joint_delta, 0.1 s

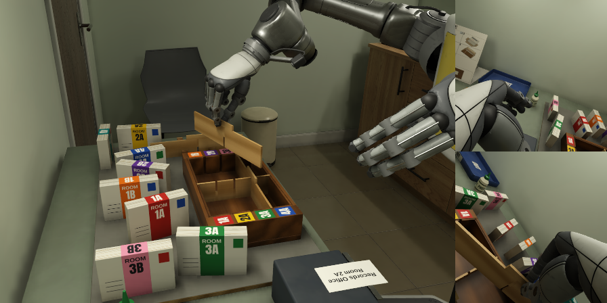R joints 98 54 -90 128 49 -64 71, 609 -28 177, 21 -12 -97, 81 57 11, 0, tips 18 45 133, 18 58 135, 7 48 68, -11 46 60. L joints 56 146 -52 144 -79 23 -82, 392 324 290, 45 -58 -67, -73 -68 10, 104, tips 9 10 133, 25 -112 135, 6 -113 135, -11 -113 131. Torso joints 606. Base. Camera 598 803 484, 0 -91 -42, -100 0 0

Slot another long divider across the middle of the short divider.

R524436492499506397627500t504527487i506472485m500500500r500499500 L501500499500502500498500t500500500i500500500m500500500 B500500500
